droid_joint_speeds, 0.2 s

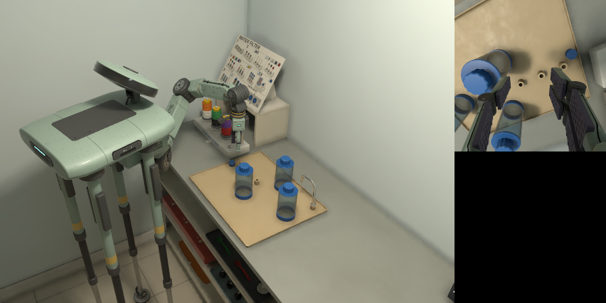R joints -28 117 60 112 -127 -104 -56, 510 -224 218, 0 1 -100, 64 77 1, 56. Torso joints 608. Base. Camera -617 -1264 1243, 59 57 -57, 70 -72 0

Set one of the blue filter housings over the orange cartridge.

[0.76, -0.02, 0.12, -0.16, 0.11, -0.02, -0.56, 0.54, 0.002, 0.000, 0.000, 0.00]
